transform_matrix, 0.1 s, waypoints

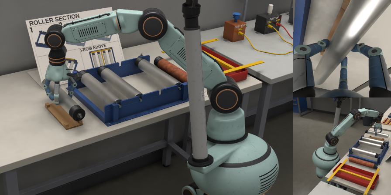R 414 428 81, -1 0 -100, 18 98 0, 48, tips 0 -41 147, 20 19 144, -20 18 144. Base. Camera -911 1292 953, 62 -62 -48, -69 -72 4
matrix: -0.984 0.177 -0.005 0.414 0.177 0.984 0.001 0.428 0.005 0.000 -1.000 0.081; gripper: 0.048; thumb: 0.000 -0.041 0.147; index: 0.020 0.019 0.144; middle: -0.020 0.018 0.144
base: 0.000 0.000 0.000

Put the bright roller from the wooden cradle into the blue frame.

matrix: -0.960 0.279 -0.003 0.411 0.279 0.960 0.003 0.408 0.004 0.002 -1.000 0.146; gripper: 0.033; thumb: 0.000 -0.019 0.141; index: 0.010 0.006 0.139; middle: -0.012 0.005 0.139
